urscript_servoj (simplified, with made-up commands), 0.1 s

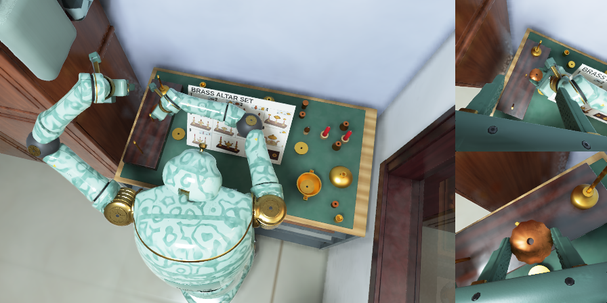R joints 107 -8 -84 72 -123 76 -2, 565 203 158, 24 47 -85, 89 -46 -1, 56. L joints 152 49 -76 102 -133 144 -1, 483 253 479, 53 0 -85, 0 -100 0, 75. Torso joints 164. Base. Camera -85 -140 1444, 35 3 -94, 4 -100 -2
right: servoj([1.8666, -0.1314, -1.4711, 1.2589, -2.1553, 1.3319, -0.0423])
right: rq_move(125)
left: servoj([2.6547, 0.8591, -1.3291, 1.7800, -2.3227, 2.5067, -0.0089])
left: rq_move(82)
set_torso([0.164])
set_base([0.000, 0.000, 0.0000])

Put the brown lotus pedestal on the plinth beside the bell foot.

right: servoj([1.8642, -0.2080, -1.4748, 1.1686, -2.1552, 1.3174, -0.0502])
right: rq_move(148)
